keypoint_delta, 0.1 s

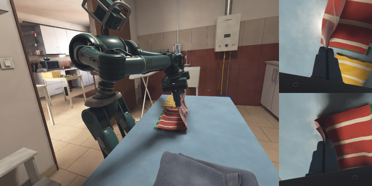R 170 235 634, 15 99 -7, -91 17 39, 2. L 254 233 845, 16 98 -6, -90 18 40, 2. Base. Camera 1172, -2 25 97, 100 8 0

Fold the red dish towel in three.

R477506510506498497514498494 L478506509513498496504498499 B500500500
